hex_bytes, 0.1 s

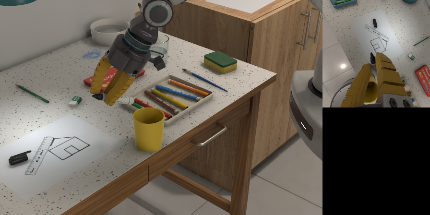R -128 622 1084, -51 86 -4, -55 -29 79, 23. Camera 778, 1 52 86, 100 -1 0

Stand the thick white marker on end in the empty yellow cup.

7C77E977D7898A386AD81
